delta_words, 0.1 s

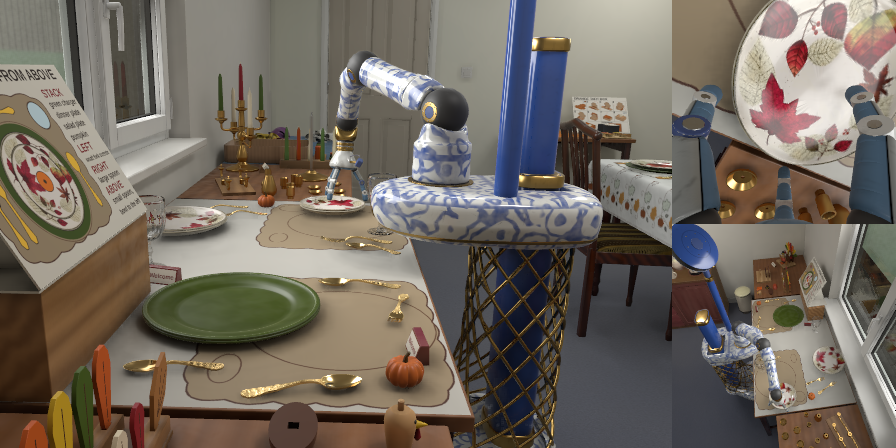R 25 417 1976, -6 99 -13, -100 -7 -5, 142, tips 0 -82 147, 70 41 147, -71 41 147. Base. Camera 457, 0 25 97, 100 -2 0

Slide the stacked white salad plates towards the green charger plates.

R left 5 down 8 near 10 tipaway 0t500501500i500500500m501500500 B500500500
